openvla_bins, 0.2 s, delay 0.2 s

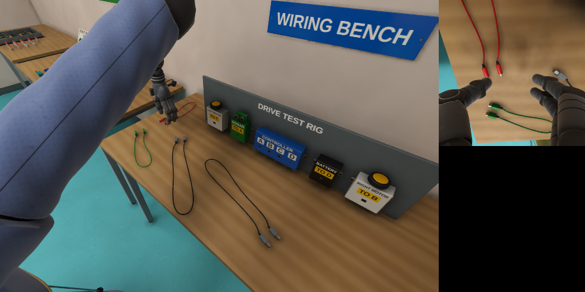R -265 -154 1017, 1 75 66, 65 50 -57, 80, tips 0 -52 177, 15 50 178, -15 50 178. Base. Camera 648, -1 -74 -67

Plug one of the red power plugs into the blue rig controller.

131 131 134 128 117 116 134 128 128 128 128 128 128 128 128 128 128 128 128
